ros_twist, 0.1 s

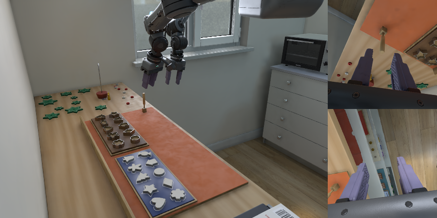R 347 -326 111, 17 -4 -99, -93 -35 -14, 51. L 473 -144 159, 25 -23 -94, 68 74 0, 34. Base. Camera 439 967 499, -3 -92 -39, -100 4 -3

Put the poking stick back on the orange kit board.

right_twist: {linear: {x: 0.000, y: 0.000, z: 0.000}, angular: {x: 0.00, y: 0.00, z: 0.00}}
right_gripper: {position: 0.051}
left_twist: {linear: {x: -0.017, y: 0.015, z: 0.032}, angular: {x: 0.00, y: 0.00, z: 0.00}}
left_gripper: {position: 0.034}
cmd_vel: {linear: {x: 0.000, y: 0.000}, angular: {z: 0.00}}
